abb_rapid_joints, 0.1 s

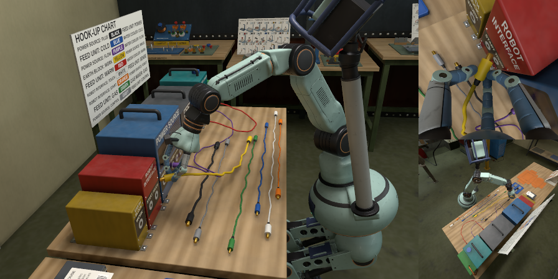R joints -41 14 82 -15 46 103, 505 376 153, 41 27 -87, 54 -84 -1, 11, tips 0 -30 146, 4 1 147, -5 1 147. Torso joints 82. Base. Camera 200 1225 719, 19 -87 -46, -98 -18 -5
MoveAbsJ [-40.8,13.7,81.7,-14.9,46.3,103.2], vmax, fine, tool0;
g_MoveTo 10.7;
Set_thumb [0.0,-30.2,145.6];
Set_index [4.1,0.9,146.5];
Set_middle [-5.5,1.2,146.6];
Set_torso [81.8];
Set_base [0.0,0.0,0.0];

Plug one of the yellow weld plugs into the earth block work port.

MoveAbsJ [-45.7,17.8,78.8,-23.8,47.7,121.6], vmax, fine, tool0;
g_MoveTo 31.8;
Set_thumb [0.0,-2.5,132.7];
Set_index [-30.7,-17.9,112.6];
Set_middle [29.4,-16.7,112.7];
Set_base [-0.1,0.0,0.0];
